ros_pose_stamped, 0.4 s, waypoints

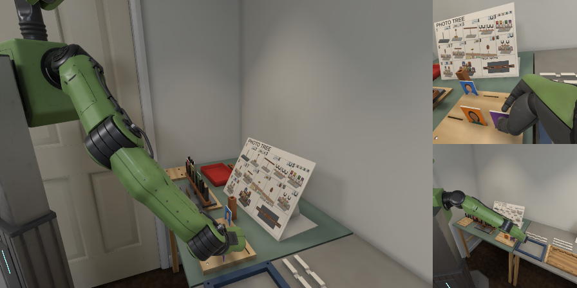R 190 -565 72, 38 56 -73, 78 -62 -8, 7, tips 15 31 125, 15 63 126, 6 43 74, -10 40 66. Base. Camera -323 -871 558, 82 51 -28, 52 -85 -3
pose: {position: {x: 0.1899, y: -0.5648, z: 0.0723}, orientation: {x: -0.846, y: -0.390, z: -0.310, w: 0.191}}
gripper: {position: 0.0067}
thumb: {thumb_x: 0.0148, thumb_y: 0.0313, thumb_z: 0.1246}
index: {index_x: 0.0154, index_y: 0.0627, index_z: 0.1256}
middle: {middle_x: 0.0065, middle_y: 0.0433, middle_z: 0.0741}
ring: {ring_x: -0.0097, ring_y: 0.0398, ring_z: 0.0660}
base: {forward: 0.0000, left: 0.0000, turn_left: 0.000}

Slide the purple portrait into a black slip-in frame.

pose: {position: {x: 0.1899, y: -0.5649, z: 0.0723}, orientation: {x: -0.845, y: -0.391, z: -0.310, w: 0.192}}
gripper: {position: 0.0000}
thumb: {thumb_x: 0.0148, thumb_y: 0.0392, thumb_z: 0.1247}
index: {index_x: 0.0165, index_y: 0.0537, index_z: 0.1257}
middle: {middle_x: 0.0066, middle_y: 0.0438, middle_z: 0.0734}
ring: {ring_x: -0.0097, ring_y: 0.0395, ring_z: 0.0661}
base: {forward: 0.0000, left: 0.0000, turn_left: -0.001}
